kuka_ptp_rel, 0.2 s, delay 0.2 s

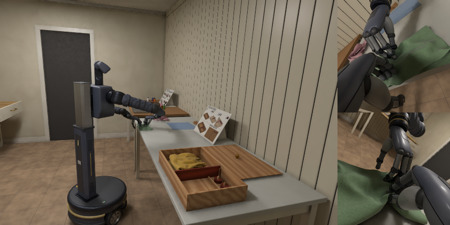R joints 69 35 -89 62 140 -79 -105, 512 -135 20, -16 33 -93, -41 83 37, 0, tips 16 43 125, 23 54 127, 5 50 126, -13 47 122, -28 49 109. L joints 55 18 -92 113 6 -75 76, 445 -78 9, 21 -10 -97, -88 43 -23, 47, tips 15 -16 124, 21 -77 125, 4 -78 125, -12 -78 122, -28 -80 109. Torso joints 663. Base. Camera -1024 -1519 605, 80 57 -21, 58 -81 4

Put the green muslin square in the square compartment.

R: PTP_REL {A1 -0.12, A2 0.00, A3 0.03, A4 0.36, A5 -0.09, A6 0.32, A7 0.16}
L: PTP_REL {A1 -0.34, A2 0.38, A3 -0.18, A4 0.85, A5 -0.48, A6 -0.47, A7 0.17}
L: GRIP(46.5)
